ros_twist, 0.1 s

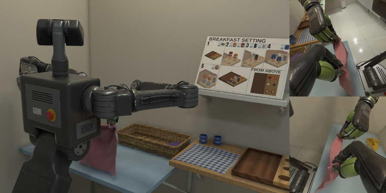R 301 -14 269, -37 6 -93, 16 99 0, 0, tips 15 37 124, 21 52 126, 5 51 127, -13 47 121, -28 49 109. L 302 119 270, -38 -9 -92, -19 98 -1, 0, tips 15 -35 125, 21 -51 126, 4 -48 126, -13 -47 122, -28 -49 110. Base. Camera -708 -872 707, 81 53 -23, 55 -83 2

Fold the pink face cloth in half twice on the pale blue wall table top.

right_twist: {linear: {x: 0.104, y: 0.001, z: -0.076}, angular: {x: -0.03, y: -0.09, z: 0.00}}
right_gripper: {position: 0.000}
right_thumb: {thumb_x: 0.000, thumb_y: 0.000, thumb_z: 0.000}
right_index: {index_x: 0.000, index_y: 0.000, index_z: 0.000}
right_middle: {middle_x: 0.000, middle_y: 0.000, middle_z: 0.000}
right_ring: {ring_x: 0.000, ring_y: 0.000, ring_z: 0.000}
right_little: {little_x: 0.000, little_y: 0.000, little_z: 0.000}
left_twist: {linear: {x: 0.116, y: 0.006, z: -0.074}, angular: {x: 0.02, y: -0.14, z: -0.07}}
left_gripper: {position: 0.000}
left_thumb: {thumb_x: 0.000, thumb_y: 0.000, thumb_z: 0.000}
left_index: {index_x: 0.000, index_y: 0.000, index_z: 0.000}
left_middle: {middle_x: 0.000, middle_y: 0.000, middle_z: 0.000}
left_ring: {ring_x: 0.000, ring_y: 0.000, ring_z: 0.000}
left_little: {little_x: 0.000, little_y: 0.000, little_z: 0.000}
cmd_vel: {linear: {x: 0.000, y: 0.000}, angular: {z: 0.00}}
